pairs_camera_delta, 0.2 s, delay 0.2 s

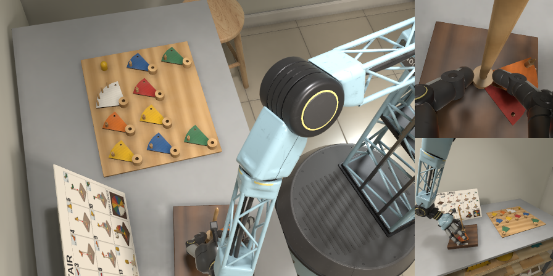R 13 262 1404, -11 -23 97, 99 -11 8, 23, tips 0 -25 175, 30 105 172, 0 21 178, -30 94 176. Camera 1433, 6 -47 -88

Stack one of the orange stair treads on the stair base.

position x=+0 y=-1 z=-2 rotation rx=+0.0 ry=+0.0 rz=+0.0 grip=+3 thumb thumb_x=+0 thumb_y=-1 thumb_z=+0 index index_x=+0 index_y=+2 index_z=+0 middle middle_x=+0 middle_y=+1 middle_z=+0 ring ring_x=+0 ring_y=+1 ring_z=+0
